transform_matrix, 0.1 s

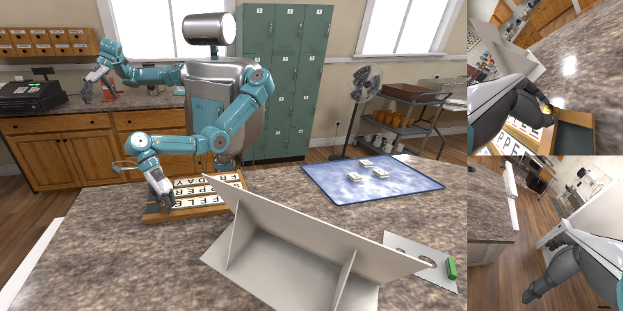R 421 -343 314, 0 0 -100, 100 0 0, 96, tips 15 -12 123, 21 106 124, 4 106 125. L 559 182 57, 1 0 -100, -2 -100 0, 14, tips 15 -25 125, 15 -64 125, 6 -44 74. Base. Camera 864 675 542, -72 -51 -48, -57 82 -1
right matrix: -0.001 1.000 0.002 0.421 1.000 0.001 0.001 -0.343 0.001 0.002 -1.000 0.314; gripper: 0.096; thumb: 0.015 -0.012 0.123; index: 0.021 0.106 0.124; middle: 0.004 0.106 0.125
left matrix: 1.000 -0.016 0.008 0.559 -0.015 -1.000 -0.003 0.182 0.008 0.003 -1.000 0.057; gripper: 0.014; thumb: 0.015 -0.025 0.125; index: 0.015 -0.064 0.125; middle: 0.006 -0.044 0.074
base: 0.000 0.000 0.000

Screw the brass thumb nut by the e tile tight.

right matrix: -0.001 1.000 0.003 0.421 1.000 0.001 0.000 -0.342 0.000 0.003 -1.000 0.314
left matrix: 0.896 -0.444 0.001 0.557 -0.444 -0.896 0.001 0.181 0.000 -0.001 -1.000 0.055; gripper: 0.000; thumb: 0.017 -0.048 0.117; index: 0.020 -0.040 0.116; middle: 0.006 -0.044 0.071
